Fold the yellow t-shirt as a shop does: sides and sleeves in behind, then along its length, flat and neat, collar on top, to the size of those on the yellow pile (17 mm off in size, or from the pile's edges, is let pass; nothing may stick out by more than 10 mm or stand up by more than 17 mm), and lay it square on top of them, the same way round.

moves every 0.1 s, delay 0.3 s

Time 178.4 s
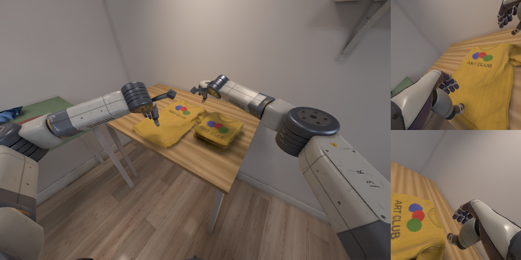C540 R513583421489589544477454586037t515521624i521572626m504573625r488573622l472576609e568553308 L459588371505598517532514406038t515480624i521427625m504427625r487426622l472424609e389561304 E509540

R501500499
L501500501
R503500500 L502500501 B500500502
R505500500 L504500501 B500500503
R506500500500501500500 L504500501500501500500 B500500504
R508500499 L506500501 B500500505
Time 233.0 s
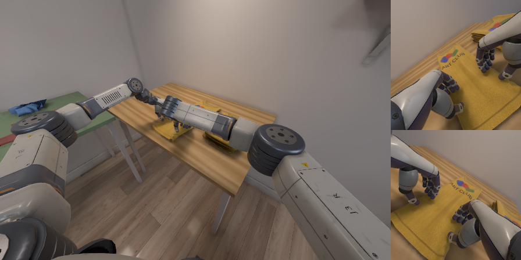C540 R483605378482597514548496587031t515524624i521570625m504570625r488570622l473572609e548560300 L463605398515598487422504438031t515476624i521430625m504430625r487430622l472427609e400561318 E517540

R500506500 L500506500
R500506500 L500505500500501501500
R500506500 L500505500
R500506501 L500506501
R499506501 L499507501
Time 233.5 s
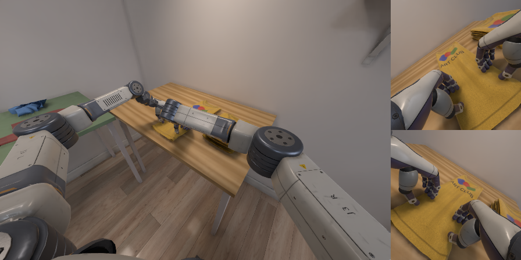C540 R484608378482597514548496587031t515524624i521570625m504570625r488570622l473572609e548561300 L463608398515598487422504438031t515476624i521430625m504430625r487430622l472427609e400562318 E517540

R500500500 L500500500
hold
hold
hold
hold
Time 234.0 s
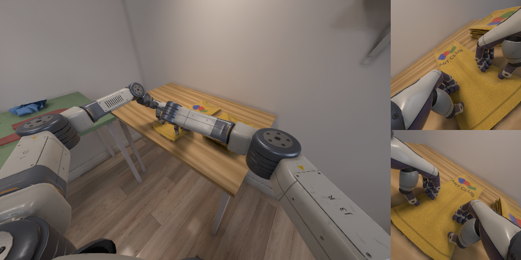C540 R483609378482597514548496587031t515524624i521570625m504570625r488570622l473572609e548562301 L463610399514598488421503439031t515476624i521430625m504430625r488430622l472427609e400563319 E517540

Rt500499501
Lr500502500l500503500
R500502500 L500501500t500496500i500502500m500501500r500505500l500506500
L500502500t501492499i500505499m500502500r500505500
R499503501 L500504500r500504500
Rt500499500 L500504500m500502500r500503500l500502500
L500504500t499500500m500502500r500503500l500502500
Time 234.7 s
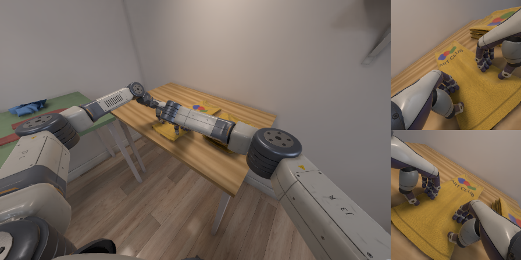C540 R484609378482597514548496587030t515524625i521570625m504570625r488570622l473572609e548562300 L463609399514598487421503439030t515476624i521431625m504430625r488432622l472430609e400563319 E517540

L500504500500500500500t499502501i500500501l500502500
Rm500501501 Li500499501
R499504501 L499504500r500502500l500501500
Li500501500m500501500r500502500l500502500
Rt500499500m500501500
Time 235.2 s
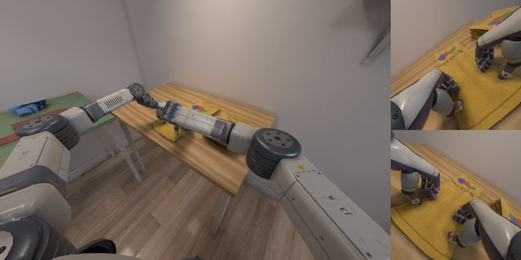C540 R483609378482597514548496587030t515524625i521570625m504570625r488570622l473572609e548562300 L463610399514598488421504439022t516470624i521435625m504433625r488437622l472435609e400564319 E517540

hold
Lr500502500
Lt500502500
Rt500504500i500496500m500496501r500495500l500496500 Lt500501500m500501501
Rt500505500i500495500m500496500l500495500 Lt500495499i500503499m500503500
Ri500495500m500495500r500495500l500495500 L499505500t501488497i500507498m500504499
Rt500505500i500495500m500495500r500495500l500495500 Lt501483495i500509498m500505499l500501500
Rt500505500i500495500m500495500r500495500l500495500 Lt501486495i500507498m500505499r500501500
Rt500505500i500495500m500495500r500495500l500495500 Li499505498r500502500l500502500
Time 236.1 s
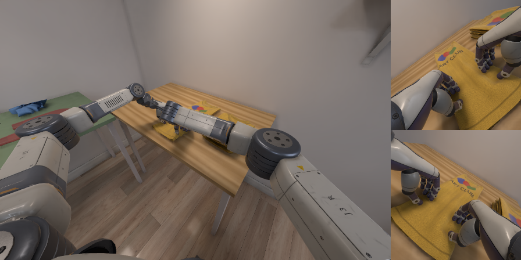C540 R483610379482597514548496587024t515527625i521566625m504567625r488566622l473568609e547563300 L463610399514598488421504439017t516468623i521437625m504435625r488439622l472437609e400564319 E517540

Rt500505500i500495500m500495500r500495500l500495500 Lt500494498i499505498m500503499r500502500l500502500
Rt499506500i500495500m500496500r500495500l500495500 L499505500
Rt499506500i500494500m500496501r500495500l500495500 Li500506499m500502500r500501500l500502500
Rt499507499i500494499m500496500r500494500l500495500 Lt501494498m500502500r500501500
Rt499507499i500493499m500495500r500494500l500495500 Lt501493498i500507498m500503500r500502500
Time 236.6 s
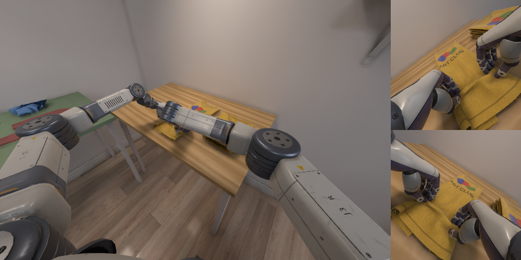C540 R483610379482597514548496587012t516532625i521559626m504560625r488558622l473561609e547563300 L463610399514598488421504439000t516456620i520442623m504440623r488442621l472440609e400564319 E517540

Rt500508499i500493499m500495500r500494500l500494500 Li500507498m500503500r500502500l501502500
R500505500t500502499m500495500r500495500l500494500 L499505500t501492497m500503500
R500505500i500493498m500499500 Li500508498r500502500
Rt500512497i499494498m500498499 Lt501491497m500503500l500501500
R499504500t501520494i499491497m500496498 Li499508497
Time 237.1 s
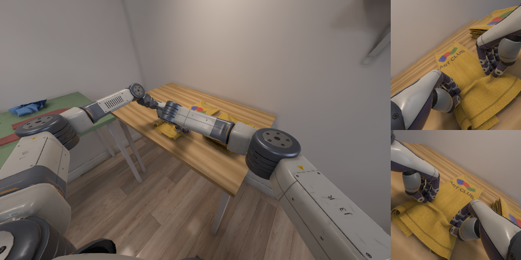C540 R483609379482597514548496587003t516536626i521554626m504555626r487550622l472552610e547562301 L463610399514598489421504439000t516457621i521443624m504442624r488444621l472442609e400564319 E517540

Rt501527490i498488495m500494497 Li499509497m500503500l500502500
Lt501490496m500504499r500502500
hold
R500505501i499486494 Lt501489496
Li499510496
R500504501
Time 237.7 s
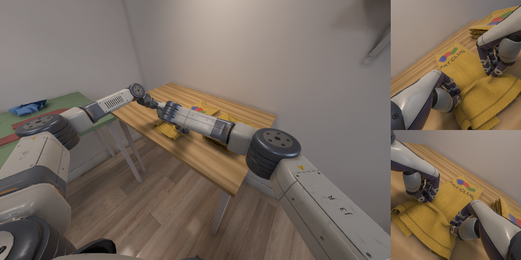C540 R483609378482597514548496587000t515538625i520554626m504554625r487547622l472549609e548563301 L463610399514598489421504439000t516457621i521443625m504443624r488446621l473445609e400564319 E517540

Lm500504499l500501500
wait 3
R500505501
hold
R500504501
hold
hold
R500502501500500499500 L499503500500500499500
R501499502501500498500 L499499501501499498500
R501495502503500497500 L499495501501499497500
R502491502504500496500 L500491502502500496500i500511496
R502489502504500496500 L501488502504500496500t501489495r500501500
R502488502505500495500 L501487502505500495500
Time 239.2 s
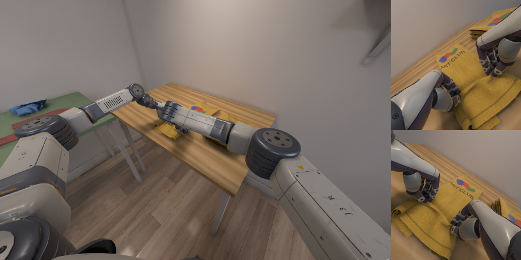C540 R483609378483597515548495587000t515539625i520554626m504554625r487547622l472549609e547562300 L463610399516598489421506439000t516456622i520443625m504444624r488447621l473446609e399564318 E517540

R502488502506500494500 L502487502505500495500
R503487503506500494500 L502487503505500494500
R504487504506500494500 L504486504506500493500
R505487505506500494500 L505487505506500493500
R505487506507500493500 L506487506507500493500
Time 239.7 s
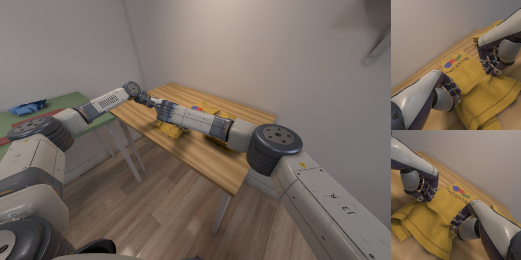C540 R485603380492597523547483587000t515539625i520554626m503555626r487547622l472549609e547559300 L464604400524597496422516439000t517456621i521443625m504445624r488448621l473446609e397564316 E517540

R506488506507500493500e499501500 L506489506507500493500e499503500
R506490506507500493500e500507500 L506489507507499493500e498502498
R507491507507500493500e500509500 L506491507507499493500e499502499
R507492507507500493500e500507500 L507492506507500493500e500506499
R506493507507500494500t502523491e499506500 L507493506507500493500
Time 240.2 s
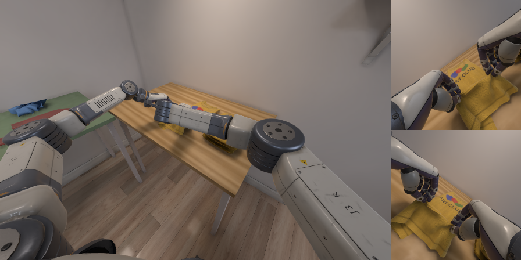C540 R488596383503594535544468584000t515539625i520554626m503555626r487547622l472549609e546556300 L467597403536593507425533442000t517456621i521443625m504445624r488448621l473446609e396565314 E517540

R506494507507500494500e500503500 L507494507507500494500
R506495506506500494500e502503499 L507495507506500494500
R506496506506500495500 L506496506506500495500
R506497506505500496500 L505497506505500495500
R505498505504500496500 L505498505504500496500
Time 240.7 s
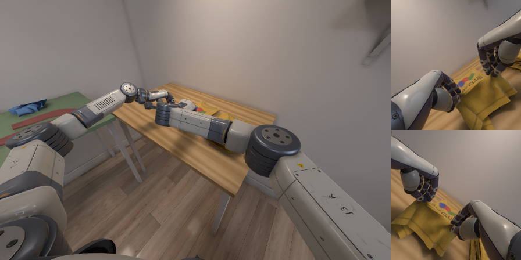C540 R492592387514588546539453579000t515539625i520554626m503555626r487547622l472549609e546559300 L471592407546587519431549447000t517456621i521442625m504445624r488448621l473446609e396568314 E517540

R504498504503500496500 L504499504503500497500
R502499502502500498500
hold
L500499500
hold
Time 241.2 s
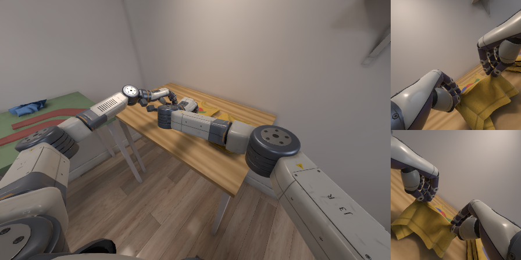C540 R495590390521582553535443575000t515539625i520554626m503555626r487547622l472549609e546560300 L474591410553581526435558452000t517456621i521442625m504445624r488448621l473446609e397572314 E517540

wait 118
R500499500502499499500 L500498500502500498500
R500497499503497497500e505503501 L500495499504500497500
R499495498504496496500e509507500 L499494498505500496500
R499494497506495495500e509505501 L498494498506500495500
R498494497507494495500e509507501 L497494497506500493500
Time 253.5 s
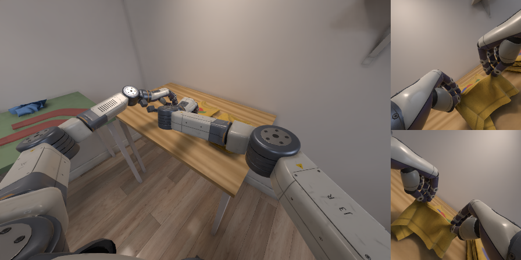C540 R495590390522581554534442574000t515539625i520554626m503555626r487547622l472549609e547560300 L474590410554579527436560452000t517456621i521442625m504445624r488448621l473446609e397573314 E517540

R497495496507494494500e509511500 L497494496507500493500
R497498495507495494500e508515499 L496497496507500493500
R496499494508495495500e507515499 L496499495507500493500e499521491
R495500494508495495500e506513499 L496501494507501494500e501524490
R494502493507496495500e504512499 L495502493506500494500e500522490
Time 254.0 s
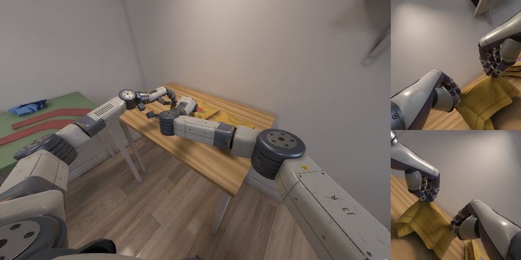C540 R494587389523573564521432570000t515540625i520554626m503555626r487547622l472549609e551564300 L474586409562570535442571459000t517456621i521442625m504445624r488448621l473446609e395577311 E517540

R493502493506496495500e502511498 L493502493505500494500e499519490
R493503493506497496500e501510498 L493503493504500495500e500517490
R495503494505498498500e500510498 L494503494504500497500e501515492
R496503494503499498500e499510498 L495503495503500498500e501512493
R498501497502499499500
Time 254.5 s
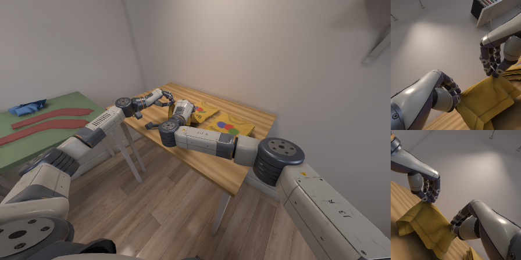C540 R491586386524562575509422562000t515540625i520554626m503555626r487547622l472549609e554570300 L471586406569558542451581468000t517456621i521442625m504445624r488448621l473446609e394587306 E517540

L499500499
L500500500500500499500
hold
hold
hold
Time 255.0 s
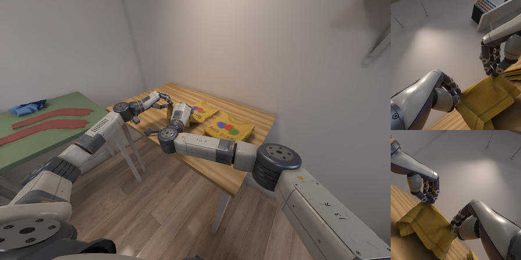C540 R489587384523557579505418557000t515540625i520554626m503555626r487547622l472549609e554574299 L469587404571554545454584472000t517456621i521442625m504445624r488448621l473446609e395592303 E517540

hold
R498501498 L498501498
R496502496e498507498 L496502496
R494503494500499499500e497511497 L495503494500501501500e498505495
R493503493e498511497 L494504493e498507494
R492504492500498500500 L493506492e497507492
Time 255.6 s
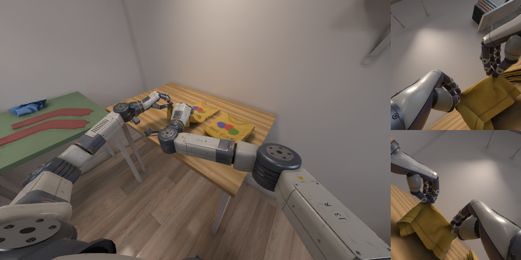C540 R489587384524557579505418557000t515540625i520554626m503555626r487547622l472549609e554574299 L469587404572553545455585472000t517456621i521442625m504445624r488448621l473446609e394593302 E517540

R491505492500498500500 L491506492e496506490
R492507491500498500500 L491507491e498509490
R492508491500498500500 L491509491e500512489
R492509492500498500500 L492511491e501513489
R492510492500498500500e498513496 L492511492e499510490
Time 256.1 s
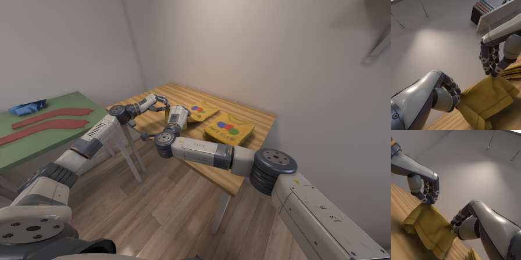C540 R486589380522557579503418558000t515540625i520554626m503555626r487547622l472549609e553578298 L465589400571554544454584472000t517456621i521442625m504445624r488448621l473446609e393596299 E517540

R493510493500498500500e498517495 L493510493499500500500e498506491
R495510494499498500500e499515495 L494509494e497503493
R496509495499499501500 L496508496499500501500
R497508496499499501500 L497508497499500502500
R497507498498499501500 L498507498498500502500
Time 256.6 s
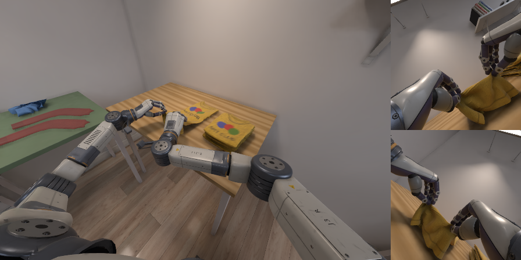C540 R481594376519557580501418558000t515540625i520554626m503555626r487547622l472549609e552584296 L461594396571554544454584472000t517456621i521442625m504445624r488448621l473446609e392601293 E517540

R498506499 L498505498
R499503499
hold
hold
hold
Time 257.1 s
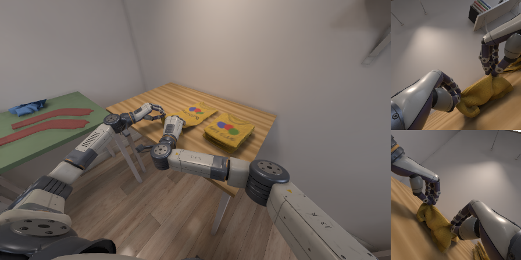C540 R479598374517559579501420560000t515540625i520554626m503555626r487547622l472549609e551587295 L459598394570557543452582470000t517456621i521442625m504445624r488448621l473446609e391601291 E517540

hold
hold
hold
hold
hold
L500501500
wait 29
R499501498499499501500 L498501498
R497503496 L496503497499500501500
R496504495499498501500 L495504495
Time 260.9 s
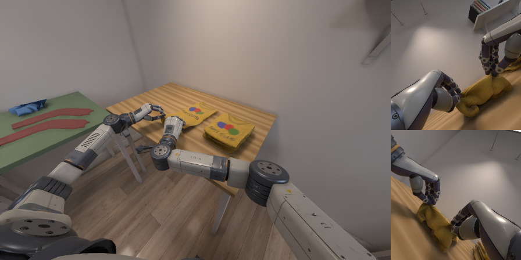C540 R479598374517559579501420560000t515540625i520554626m503555626r487547622l472549609e551587295 L459599394570557543452582470000t517456621i521442625m504445624r488448621l473446609e391601291 E517540

R494505494498498501500 L494504494499500502500
R494506493497498501500 L493506493498500502500
R493506492497498501500 L492506493498500502500
R493506492497498502500 L492506493497500503500
R493505493496499502500 L493506493497500503500
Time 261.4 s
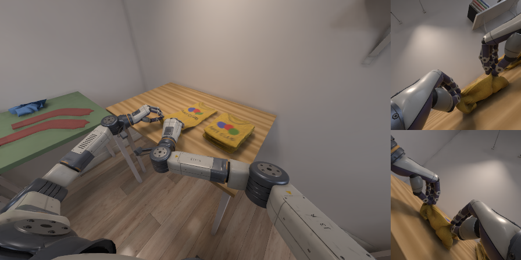C540 R477600371514562578501422562000t515540625i520554626m503555626r487547622l472549609e551588294 L456600392569559542450581468000t517456621i521442625m504445624r488448621l473446609e389600289 E517540

R494505493495499502500 L494506493497500503500
R494505493495499502500 L494505494496500503500
R495505494496499502500 L494504495496500504500
R495504496496499502500 L495504495497500504500
R496503497496500502500 L497503496497500503500
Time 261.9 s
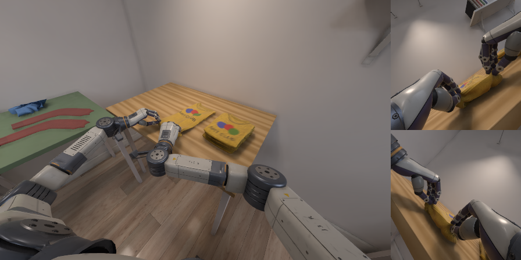C540 R474604367509567573501426568000t515540625i520554626m503555626r487547622l472549609e550590293 L452604388566564539446576464000t517456621i521442625m504445624r488448621l473446609e385597286 E517540

R496502497497500502500 L498502497498500502500
R498501498498500501500
L499501499
L499500500
hold
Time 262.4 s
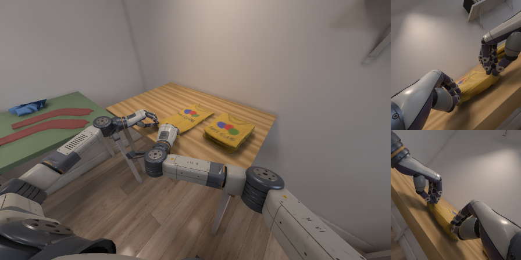C540 R471606365506572569503431572000t515540625i520554626m503555626r487547622l472549609e549592293 L450606386562570536443571460000t517456621i521442625m504445624r488448621l473446609e381593284 E517540

L500500501499500500500
R501501502 L501501501
R502502503500501500500 L503501503499500501500
R504502504499502500500e500497501 L504501504
R505502505498502500500 L505501505499500501500
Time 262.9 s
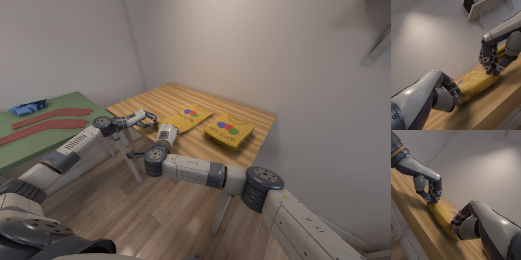C540 R471606365506573569503431572000t515540625i520554626m503555626r487547622l472549609e549592293 L450606386562570535443571460000t517456621i521442625m504445624r488448621l473446609e381593284 E517540

R505502506498502501500 L505501505498500502500
R506502506498502501500 L506500507498500502500
R506501507498502501500 L506500507498500502500
R507500508498503501500 L507501507498500501500e503496510
R506500507498503501500 L507501507498500502500
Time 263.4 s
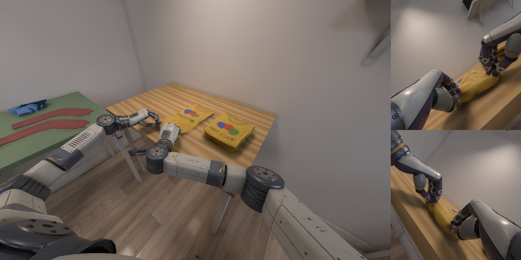C540 R473607368508574567506433574000t515540625i520554626m503555626r487547622l472549609e549591293 L452607388560572533441569458000t517456621i521442625m504445624r488448621l473446609e383592287 E517540

R506500506498502501500 L506500507498500502500
R506500506498501501500 L505500506
R506500506498501501500 L505500505499500502500
R504500505498501501500e502494503 L505500504
R503500503499501501500e502491504 L504500503499500501500
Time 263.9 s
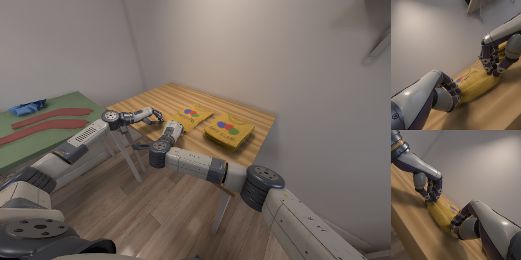C540 R477607371509577563511436576000t515540625i520554626m503555626r487547622l472549609e549591293 L456607392558575530439565456000t517456621i521442625m504445624r488448621l473446609e384590292 E517540

hold
hold
hold
hold
hold
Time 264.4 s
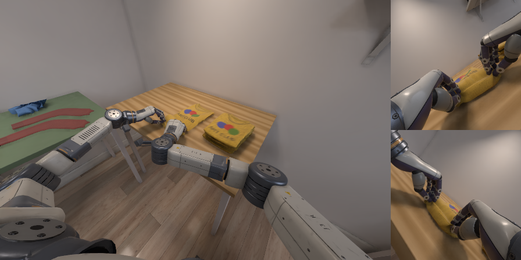C540 R479607373509578562513438577000t515540625i520554626m503555626r487547622l472549609e550589294 L458607393557577529438564455000t517456621i521442625m504445624r488448621l473446609e386590294 E517540

hold
R499500499 L499500499
R497500497 L497500498
R496500496499499500500 L496500497
R495500495 L495500495
R495500494500498500500 L494500494
R494500493500498500500 L493499494
R494500493500498500500 L493500494
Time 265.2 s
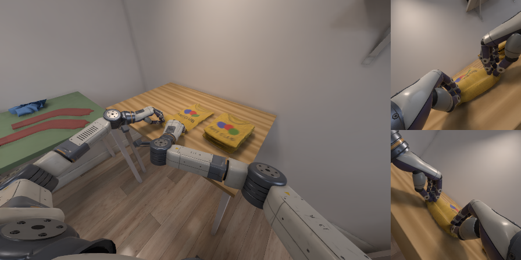C540 R477607371509579561512438578000t515540625i520554626m503555626r487547622l472549609e549589294 L456607392557577529438564455000t517456621i521442625m504445624r488448621l473446609e385589294 E517540

R493500493500498500500 L494500494
R493500493500498500500 L494500493
R494500493500498500500 L493500493
R495500494500498500500 L493500494
R495501495499498500500 L495501495
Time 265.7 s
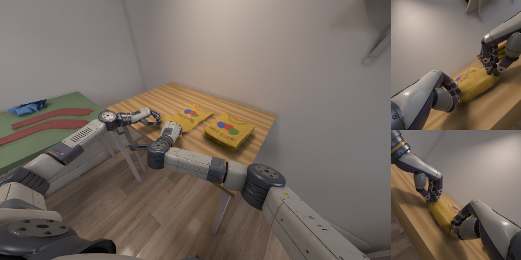C540 R474607368507578562509438578000t515540625i520554626m503555626r487547622l472549609e549590294 L453607389557577530438564455000t517456621i521442625m504445624r488448621l473446609e382588290 E517540

R496501496499498500500 L496500496
R497500497500498500500 L497501497
L498500498
hold
hold
